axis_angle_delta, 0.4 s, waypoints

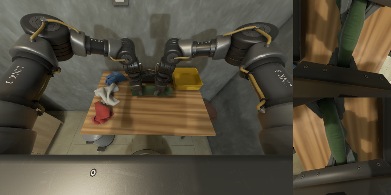R 524 -58 91, 0 18 -98, 100 -1 0, 22. L 525 37 90, -1 -17 -99, -100 1 0, 23. Base. Head 0 55. Camera 122 0 603, 57 0 -82, 0 -100 0

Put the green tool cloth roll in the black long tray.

right position: 0.0 0.0 0.0; rotation: -0.08 0.03 1.00 0.1; gripper: 2.0
left position: 0.1 0.0 0.0; rotation: -0.16 -0.05 0.99 0.2; gripper: 2.0
base: 1.7 0.0 0.0
